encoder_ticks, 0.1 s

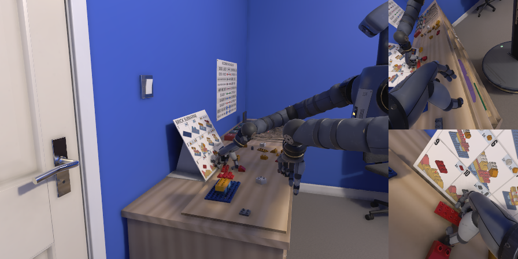R joints 58 40 -77 90 34 -60 60, 617 -188 8, 1 0 -100, 100 -1 1, 33, tips 16 13 109, 15 79 110, 6 43 74, -10 40 66, -22 39 59. L joints 66 73 -82 125 104 -56 -52, 358 202 100, 0 0 -100, 5 100 0, 51, tips 15 -14 124, 23 -80 126, 6 -80 126, -10 -40 66, -22 -40 59. Torso joints 667. Base. Camera 496 1068 440, 21 -96 -18, -98 -21 -1
2709,2502,1177,3076,2432,1360,2731,33,16,13,109,15,79,110,6,43,74,-10,40,66,-22,39,59,2800,2879,1118,3466,3236,1413,1460,51,15,-14,124,23,-80,126,6,-80,126,-10,-40,66,-22,-40,59,667,0,0,2048

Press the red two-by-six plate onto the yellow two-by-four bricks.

2708,2500,1176,3069,2436,1362,2727,30,16,18,106,16,76,107,6,43,74,-10,41,66,-21,39,59,2800,2877,1118,3464,3237,1411,1460,51,15,-14,124,23,-79,126,6,-80,126,-11,-40,66,-21,-39,59,667,0,0,2048
